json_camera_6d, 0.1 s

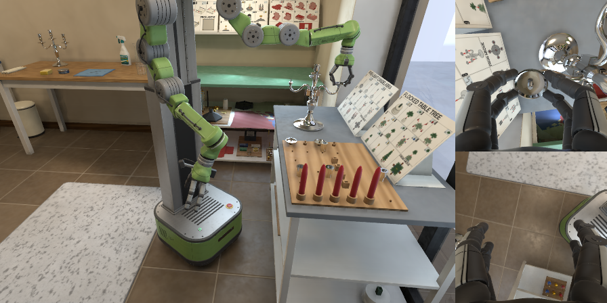R -140 172 1053, -37 86 34, -14 -42 90, 126, tips 18 -74 147, 18 74 147, -18 74 147, -18 -74 147. L 591 -364 1442, -1 86 50, -96 -15 24, 38, tips 18 27 147, 18 -28 147, -18 -28 147, -18 27 147. Base. Camera 1379, -1 -87 -49
{"right": {"position": [-0.140, 0.172, 1.053], "rotation": [-0.918, -0.284, -0.276, -0.142, -0.416, 0.898], "gripper": 0.126, "thumb": [0.018, -0.074, 0.147], "index": [0.018, 0.074, 0.147], "middle": [-0.018, 0.074, 0.147], "ring": [-0.018, -0.074, 0.147]}, "left": {"position": [0.591, -0.364, 1.442], "rotation": [-0.286, 0.480, -0.829, -0.958, -0.151, 0.243], "gripper": 0.038, "thumb": [0.018, 0.027, 0.147], "index": [0.018, -0.028, 0.147], "middle": [-0.018, -0.028, 0.147], "ring": [-0.018, 0.027, 0.147]}, "base": [0.000, 0.000, 0.000]}

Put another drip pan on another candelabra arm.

{"right": {"position": [-0.140, 0.172, 1.053], "rotation": [-0.918, -0.284, -0.276, -0.142, -0.415, 0.899], "gripper": 0.126, "thumb": [0.018, -0.074, 0.147], "index": [0.018, 0.074, 0.147], "middle": [-0.018, 0.074, 0.147], "ring": [-0.018, -0.074, 0.147]}, "left": {"position": [0.591, -0.364, 1.443], "rotation": [-0.285, 0.481, -0.829, -0.958, -0.150, 0.243], "gripper": 0.040, "thumb": [0.018, 0.028, 0.147], "index": [0.018, -0.029, 0.147], "middle": [-0.018, -0.030, 0.147], "ring": [-0.018, 0.029, 0.147]}, "base": [0.000, 0.000, 0.000]}
